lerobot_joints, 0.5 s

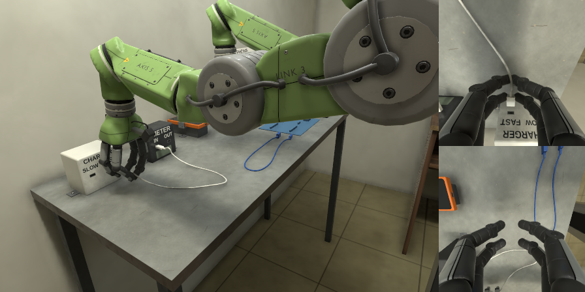R joints -6 -23 83 56 111 158 -62, 467 -155 121, 0 0 -100, -100 0 0, 21, tips 18 -19 147, 18 19 147, -18 19 146, -18 -19 146. L joints -6 -13 75 40 37 -114 -47, 551 152 47, 15 0 -99, 0 100 0, 0, tips 18 4 145, 18 -6 145, -18 -14 146, -18 11 146. Torso joints 742. Base. Camera 26 495 343, 55 -74 -38, -82 -57 -5
{"right_j1.pos": -6.4, "right_j2.pos": -22.8, "right_j3.pos": 82.7, "right_j4.pos": 56.4, "right_j5.pos": 111.5, "right_j6.pos": 157.6, "right_j7.pos": -62.2, "right_grip.pos": 17, "right_thumb_x.pos": 18.4, "right_thumb_y.pos": -18.6, "right_thumb_z.pos": 146.6, "right_index_x.pos": 18.4, "right_index_y.pos": 18.7, "right_index_z.pos": 146.9, "right_middle_x.pos": -18.4, "right_middle_y.pos": 18.6, "right_middle_z.pos": 146.3, "right_ring_x.pos": -18.4, "right_ring_y.pos": -19.1, "right_ring_z.pos": 146.3, "left_j1.pos": -5.9, "left_j2.pos": -13.1, "left_j3.pos": 75.5, "left_j4.pos": 39.6, "left_j5.pos": 36.9, "left_j6.pos": -114.2, "left_j7.pos": -46.5, "left_grip.pos": 0, "left_thumb_x.pos": 18.4, "left_thumb_y.pos": 3.5, "left_thumb_z.pos": 145.1, "left_index_x.pos": 18.4, "left_index_y.pos": -5.5, "left_index_z.pos": 145.4, "left_middle_x.pos": -18.4, "left_middle_y.pos": -13.9, "left_middle_z.pos": 145.8, "left_ring_x.pos": -18.4, "left_ring_y.pos": 11.2, "left_ring_z.pos": 145.7, "t1.pos": 742.3, "forward.pos": 0.0, "left.pos": 0.0, "turn_left.pos": 0.0}

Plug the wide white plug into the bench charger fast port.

{"right_j1.pos": -6.3, "right_j2.pos": -22.9, "right_j3.pos": 82.7, "right_j4.pos": 56.5, "right_j5.pos": 111.5, "right_j6.pos": 157.6, "right_j7.pos": -62.2, "right_grip.pos": 17, "right_thumb_x.pos": 18.4, "right_thumb_y.pos": -18.7, "right_thumb_z.pos": 146.6, "right_index_x.pos": 18.4, "right_index_y.pos": 18.6, "right_index_z.pos": 146.9, "right_middle_x.pos": -18.4, "right_middle_y.pos": 18.6, "right_middle_z.pos": 146.3, "right_ring_x.pos": -18.4, "right_ring_y.pos": -19.4, "right_ring_z.pos": 147.1, "left_j1.pos": -4.8, "left_j2.pos": -6.8, "left_j3.pos": 72.2, "left_j4.pos": 35.6, "left_j5.pos": 38.4, "left_j6.pos": -114.0, "left_j7.pos": -48.9, "left_grip.pos": 0, "left_thumb_x.pos": 18.4, "left_thumb_y.pos": -24.0, "left_thumb_z.pos": 125.8, "left_index_x.pos": 18.4, "left_index_y.pos": 34.4, "left_index_z.pos": 114.6, "left_middle_x.pos": -18.4, "left_middle_y.pos": 28.4, "left_middle_z.pos": 117.1, "left_ring_x.pos": -18.4, "left_ring_y.pos": -29.9, "left_ring_z.pos": 116.1, "t1.pos": 742.3, "forward.pos": 0.2, "left.pos": 0.0, "turn_left.pos": 0.0}
